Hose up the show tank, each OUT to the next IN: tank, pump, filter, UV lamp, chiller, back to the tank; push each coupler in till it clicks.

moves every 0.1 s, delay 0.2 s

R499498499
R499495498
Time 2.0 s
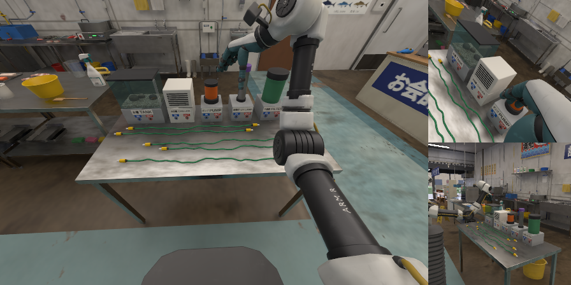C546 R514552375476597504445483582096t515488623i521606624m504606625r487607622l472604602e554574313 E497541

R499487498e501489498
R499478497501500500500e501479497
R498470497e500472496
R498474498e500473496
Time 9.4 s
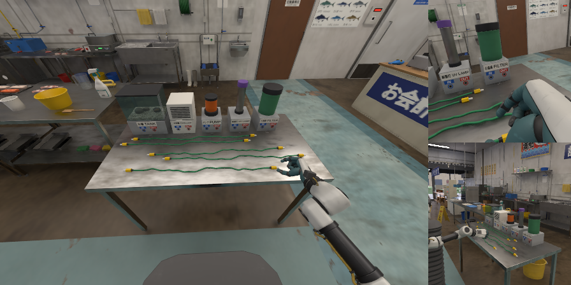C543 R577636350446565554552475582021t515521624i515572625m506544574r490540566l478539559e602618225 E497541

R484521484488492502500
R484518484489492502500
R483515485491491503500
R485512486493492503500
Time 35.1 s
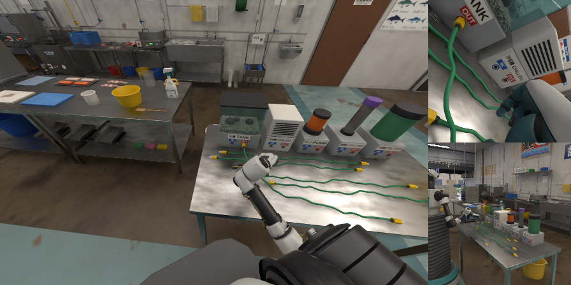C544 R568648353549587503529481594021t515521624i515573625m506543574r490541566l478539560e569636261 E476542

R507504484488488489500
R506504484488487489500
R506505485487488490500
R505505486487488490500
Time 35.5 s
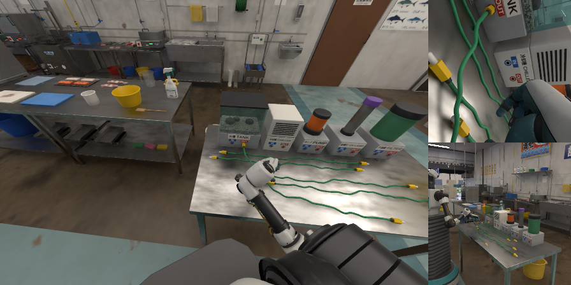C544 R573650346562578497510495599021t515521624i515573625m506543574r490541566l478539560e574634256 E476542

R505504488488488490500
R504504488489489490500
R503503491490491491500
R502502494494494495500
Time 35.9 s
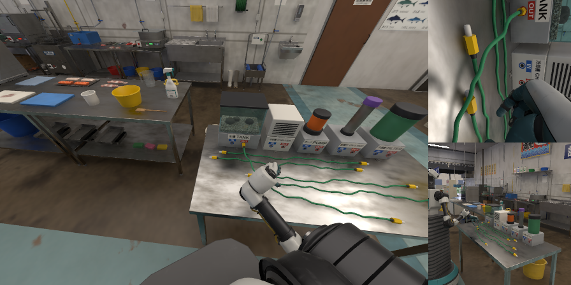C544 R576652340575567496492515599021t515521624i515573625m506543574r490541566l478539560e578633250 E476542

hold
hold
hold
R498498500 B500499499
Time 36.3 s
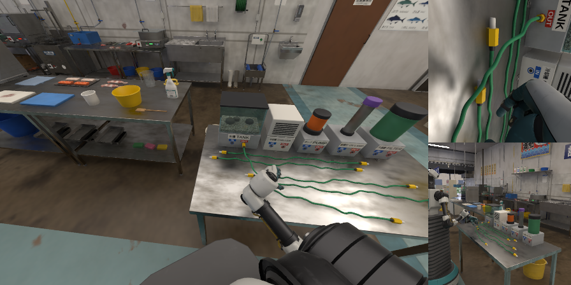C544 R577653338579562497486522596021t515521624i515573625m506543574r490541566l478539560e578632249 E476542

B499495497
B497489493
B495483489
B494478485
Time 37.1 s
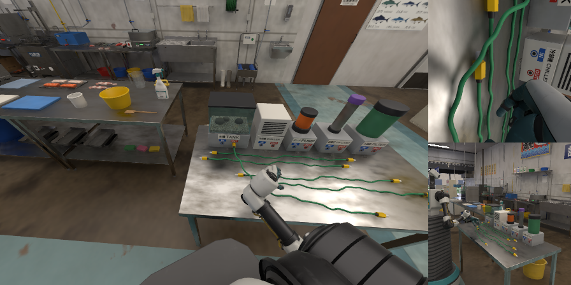C544 R578653338579562497486522596021t515521624i515573625m506543574r490541566l478539560e579632249 E476542

R500499500 B488460473
B487458472
B487457471
B487456471
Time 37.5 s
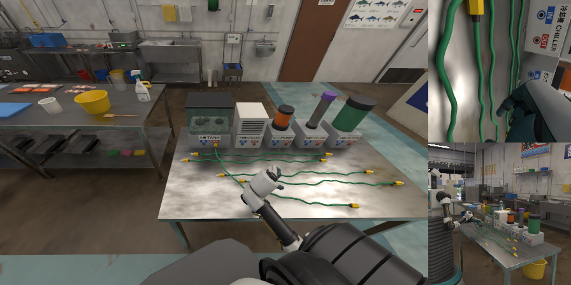C544 R577653338579562497486522596021t515521624i515573625m506543574r490541566l478539560e579632249 E476542

B487457471
B487458471
B488460473
B489462475
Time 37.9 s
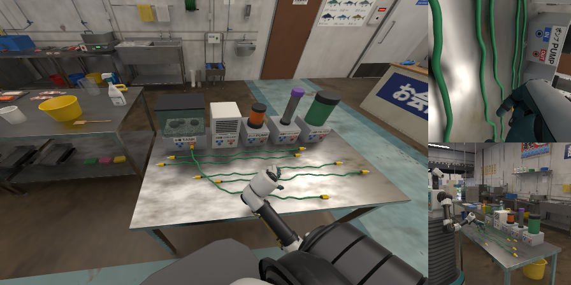C544 R577653338579562497486522596021t515521624i515573625m506543574r490541566l478539560e578632248 E476542

B490466477
B491470479
B492473482
B493477485
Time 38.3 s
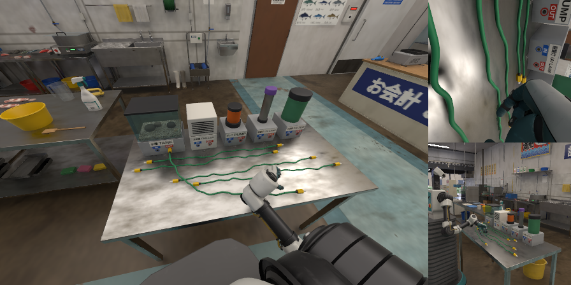C544 R577653338578562497486522596021t515521624i515573625m506543574r490541566l478539560e577633248 E476542

B495484489
B497489492
B499494496
hold
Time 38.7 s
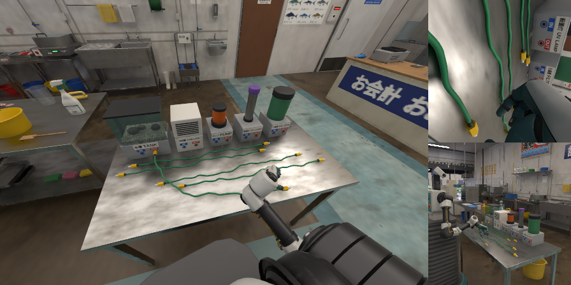C544 R576653338578562497486522596021t515521624i515573625m506543574r490541566l478539560e577633248 E476542

hold
hold
hold
R501501500501500500500
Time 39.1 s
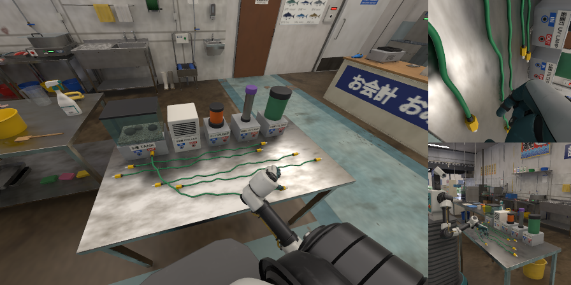C544 R577653338579562497486522596021t515521624i515573625m506543574r490541566l478539560e578633249 E476542

R507507499505499501500
R513515498510499502500
R516524498513498502500
R515528498512498502500t500505500i500497500
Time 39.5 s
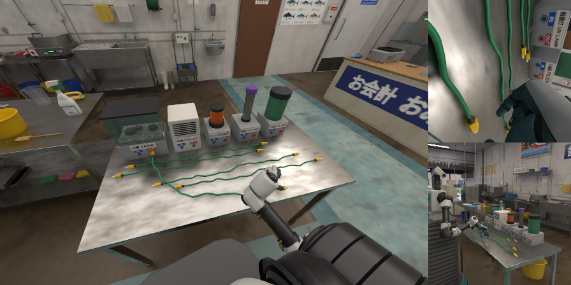C544 R578654338578562499485520597021t515521624i515573625m506543574r490541566l478539560e580631247 E476542

R510523499508498502500
R505516500503499501500t500505500i500497500
R501508501t499504500i499497500
Rt499504500i499497500
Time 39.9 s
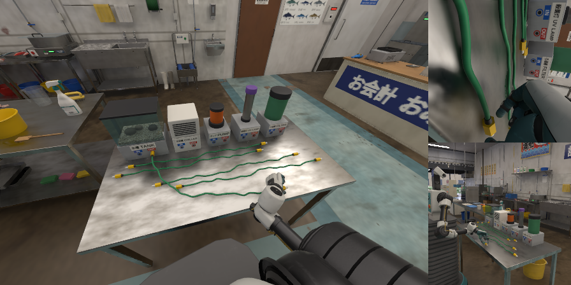C544 R584664338576564511483504598017t516525624i516571625m506543574r490541566l478539560e589625240 E476542

Rt500504500i500496500
Rt500504500i500496500
Rt500504500i500496500
Rt500504500i500496500
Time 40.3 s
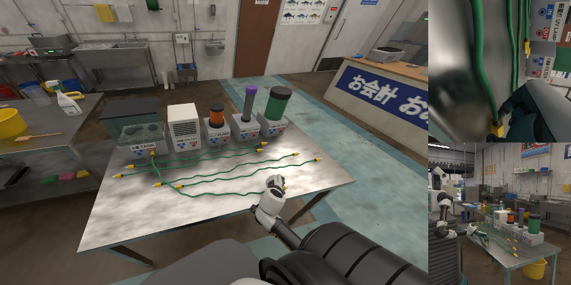C544 R585667338576564511482504598010t515530624i515567625m507543574r490541566l478539560e589625239 E476542

Rt500504500i501496500
Rt500504499
Rt501514495i502487496m500500498r500500498l501500498
Rt503523491i504477491m500500497r500500497l501500497
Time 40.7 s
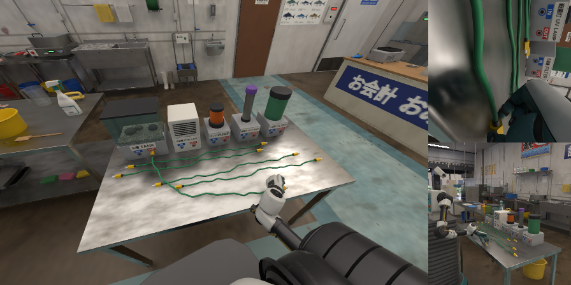C544 R585667338576564511482504598005t515533625i515564626m507543574r490541566l478539560e589625239 E476542

Rt503525489i504474489m500500497
Rt503525490i504474489m500500497r500500497l501500497
Rm500500497r500500497
Rt506524490i501474488m500500497l500500498
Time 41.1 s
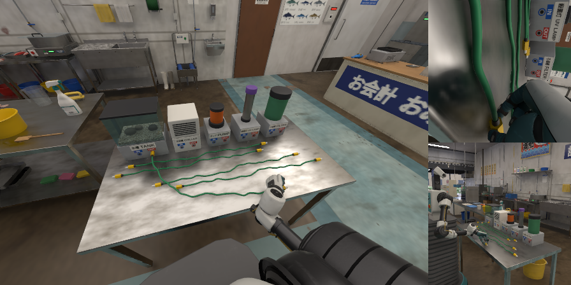C544 R585666339576564512482503598002t514536624i520562626m507543571r490541563l479539557e589625240 E476542

Ri505474489m500500497r500500497l500500498
hold
Rt504525489m500500497r500501497l500501498
R498494502501500497500
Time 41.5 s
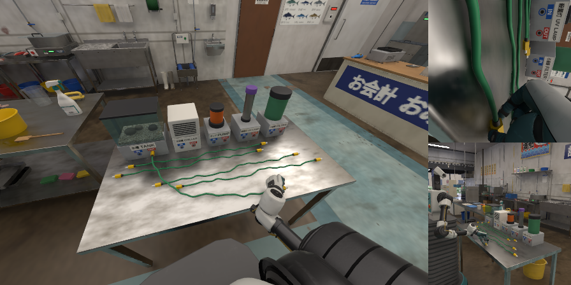C544 R585667338576564511482504598002t515535624i515562625m507544567r490540560l479539554e589625239 E476542

R496486505501500493500
R491480511502497490500m500501498r500501498l500501498
R485476519502492488500
R480476524502487489500
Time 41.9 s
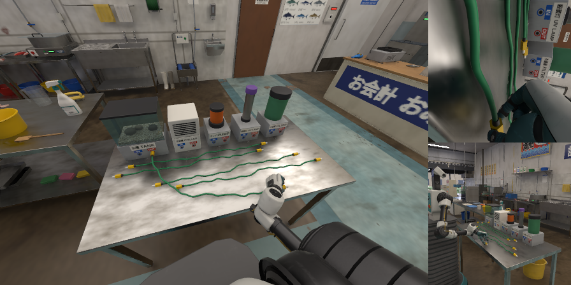C544 R584664339579560512483504598002t516535624i515562625m507544565r490541557l478540553e587626240 E476542

R477479527502483492500
R476482527502481495500
R474484528502480497500
R472485528502479498500
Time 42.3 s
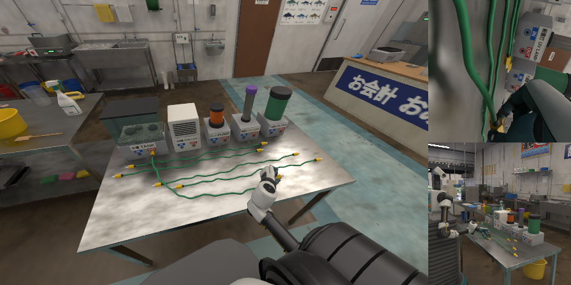C544 R578655348583548526468504595003t516535624i515562625m507545563r490542556l478541551e581631243 E476542

R470487528502479499500
R469488528501479499500
R468490528501479500500
R467490527501479500500
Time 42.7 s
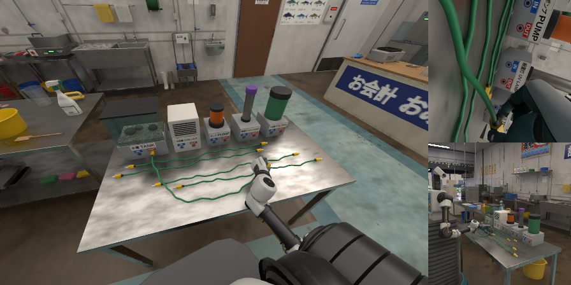C544 R567649361574545550442504582003t516535624i515562625m507545563r490542556l478541551e580632247 E476542

R466491526500479501500
R465492524500480501500
R464493523500480501500
R463494522499479501500
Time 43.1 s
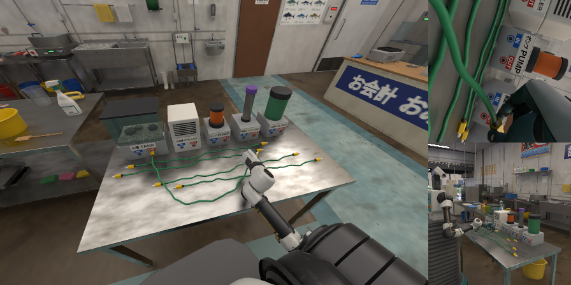C544 R551646374554544572419503559003t516535624i515562625m507545563r490542556l478541551e575634256 E476542

R463495521499479501500
R464497519498479502500
R464498517497479502500
R465498516496479502500
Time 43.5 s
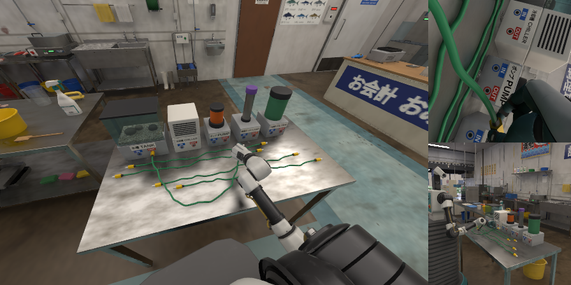C544 R536644383531545584406503534003t516535624i515562625m507545563r490542556l478541551e570635265 E476542

R466499515496480501500
R468502513494480501500
R470503512493480501500
R473504513492481501500
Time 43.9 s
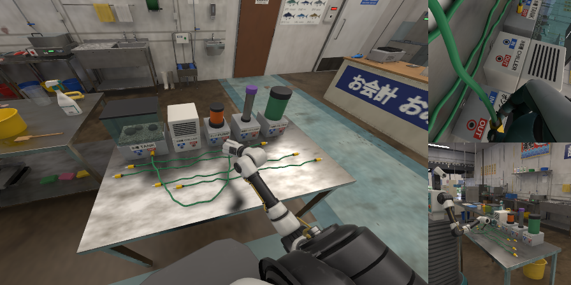C544 R522644389509549587400502509003t516535624i516562625m507545563r490542556l478541551e568634274 E476542

R477505514490482500500
R482506514489486499500
R487506514489492498500
R491504510491498498500
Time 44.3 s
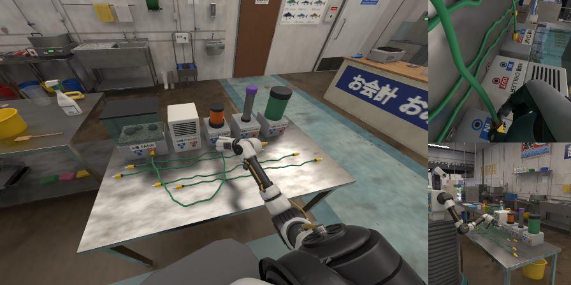C544 R511647395487558580401501483003t516535624i516562625m507545563r490542556l478541551e563630287 E476542

hold
R499499499
hold
hold
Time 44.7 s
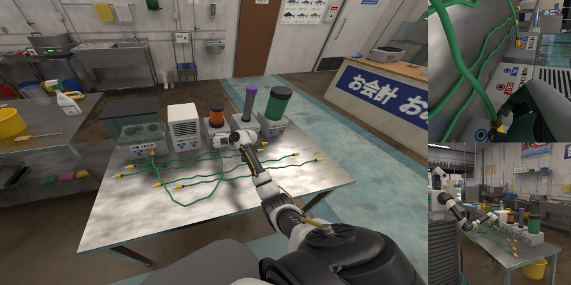C544 R507649399483568572403500476003t516535624i516562625m507545563r490542556l478541551e556626296 E476542

hold
hold
R499497498
hold
hold
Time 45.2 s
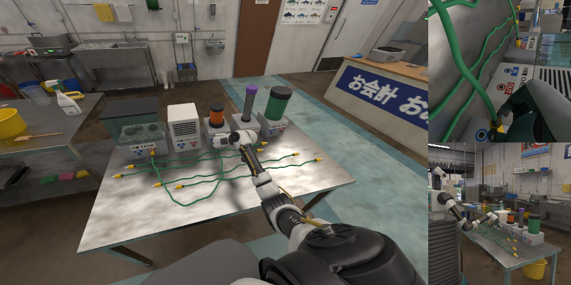C544 R507650399483568572403500477003t516535624i516562625m507545563r490542556l478541551e556627296 E476542

hold
R499506500500499500500
R498513502
R497518505500498500500
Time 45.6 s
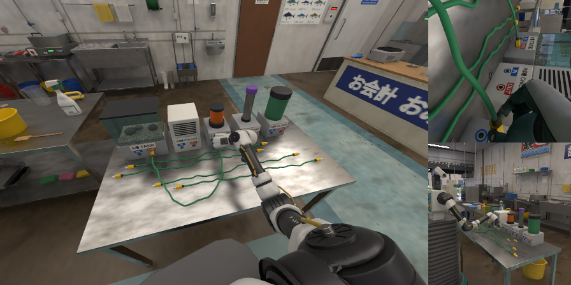C544 R507650399483568572403500476003t516535624i516562625m507545563r490542556l478541551e556627296 E476542

R497518507500498500500
R498514507
R498508507500499500500
R498502506
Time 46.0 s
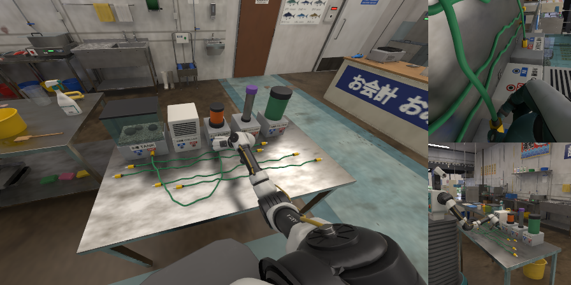C544 R506658401481568571403500474003t516535624i516562625m507545563r490542556l478541551e553626298 E476542

R497498506
R498498505
R498497505
R498497504
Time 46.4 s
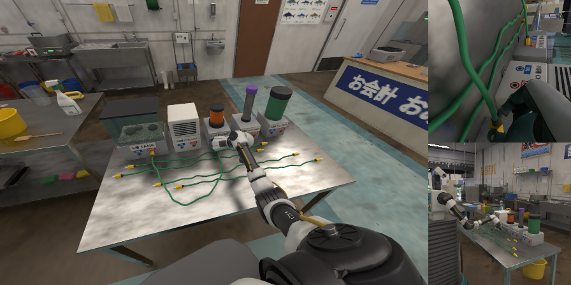C544 R505659404480568571404500473003t516535624i516562625m507545563r490542556l478541551e551625300 E476542

R498496505
R498496507
R498496508t501524490r499501500l500501500
hold
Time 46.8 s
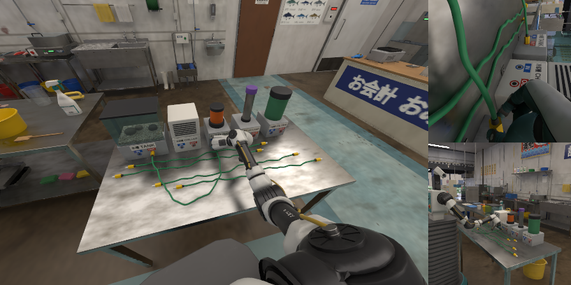C544 R505659406480568570404500473003t518536624i516562625m507545563r490542556l478541551e549623303 E476542

hold
hold
R499498501t500512496i502486496
R499498500t501500500i500499500
R500498499t500498500i500502500
